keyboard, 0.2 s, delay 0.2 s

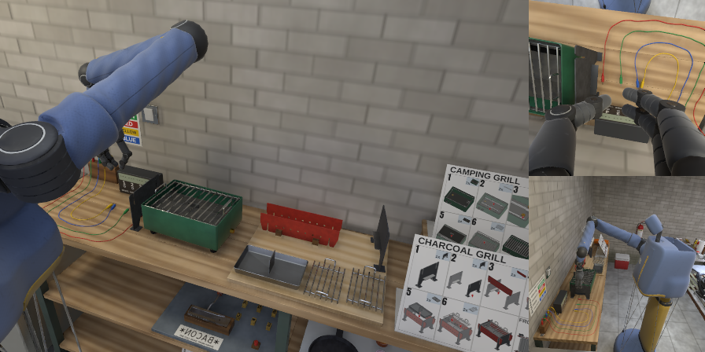R -552 694 1325, 8 100 -1, -96 8 26, 17, tips 0 -21 175, 15 19 177, -15 20 177. Base. Camera 932, 3 48 88, 100 -5 0

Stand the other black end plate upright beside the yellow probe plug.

> z3 thumb 0 -2 1 index 0 3 1 middle 0 1 0
